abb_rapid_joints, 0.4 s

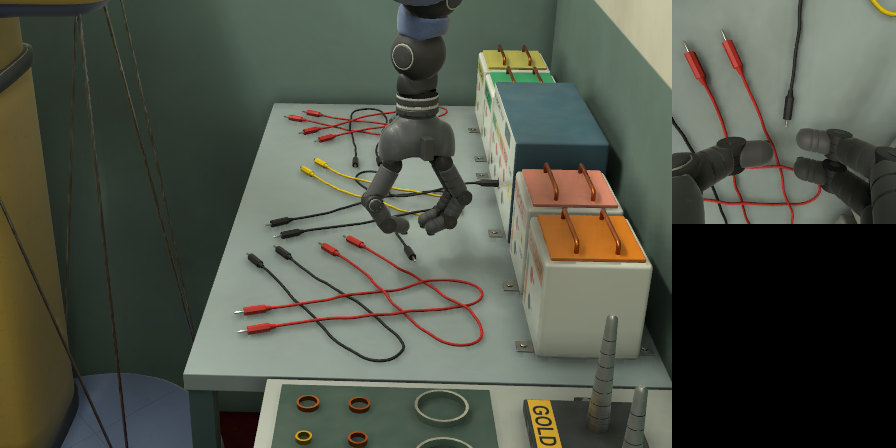R joints 91 53 -122 107 -62 -12 123, 662 -401 58, 2 -7 -100, 95 32 -1, 19, tips 0 -22 159, 15 20 160, -15 20 160. Torso joints 888. Base. Camera 605 -1704 682, -4 90 -43, 100 5 0
MoveAbsJ [90.9,53.0,-122.3,106.8,-62.0,-11.9,123.3], vmax, fine, tool0;
g_MoveTo 19.3;
Set_thumb [0.0,-21.6,158.5];
Set_index [15.2,20.2,160.1];
Set_middle [-15.2,20.3,160.3];
Set_torso [888.3];
Set_base [0.0,0.0,0.0];

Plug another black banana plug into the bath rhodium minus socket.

MoveAbsJ [87.3,50.0,-121.5,106.5,-61.0,-14.0,127.7], vmax, fine, tool0;
Set_thumb [0.0,-22.3,159.0];
Set_index [15.2,20.5,160.3];
Set_middle [-15.2,20.8,161.0];
